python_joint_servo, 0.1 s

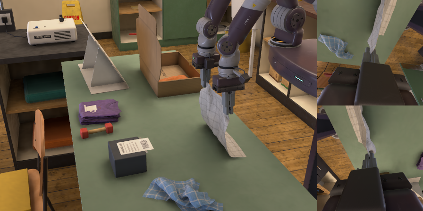R joints -8 20 30 101 0 29 -82, 415 -142 194, -1 0 -100, 100 1 -1, 2. L joints -21 33 11 108 -14 32 -57, 418 86 194, -1 14 -99, -100 0 1, 5. Torso joints 812. Base. Camera 924 1137 815, -22 -86 -47, -97 25 -1
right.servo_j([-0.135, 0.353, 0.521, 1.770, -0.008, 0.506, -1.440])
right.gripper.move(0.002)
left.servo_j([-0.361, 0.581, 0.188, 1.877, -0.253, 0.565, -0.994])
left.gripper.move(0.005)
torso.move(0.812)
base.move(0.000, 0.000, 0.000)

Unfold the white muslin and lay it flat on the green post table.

right.servo_j([-0.129, 0.446, 0.515, 1.684, -0.010, 0.497, -1.444])
right.gripper.move(0.003)
left.servo_j([-0.342, 0.665, 0.188, 1.796, -0.262, 0.554, -1.004])
left.gripper.move(0.004)
